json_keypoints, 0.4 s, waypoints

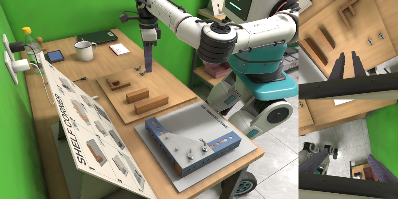R 349 -380 297, 0 0 -100, 0 -100 0, 128. L 493 79 106, 0 0 -100, 1 -100 0, 23. Base. Camera 570 831 548, -8 -77 -63, -99 11 0
{"right": {"points": [349.4, -380.1, 416.5, 349.5, -306.2, 296.5, 349.4, -454.2, 296.6]}, "left": {"points": [493.8, 78.3, 226.4, 493.6, 57.4, 106.4, 493.2, 100.1, 106.5]}, "base": [0.0, 0.0, 0.000]}

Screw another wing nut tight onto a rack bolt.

{"right": {"points": [349.5, -380.3, 416.1, 349.5, -306.2, 296.1, 349.4, -454.2, 296.1]}, "left": {"points": [509.0, -2.7, 214.6, 516.1, -23.3, 94.7, 501.3, 16.8, 94.5]}}
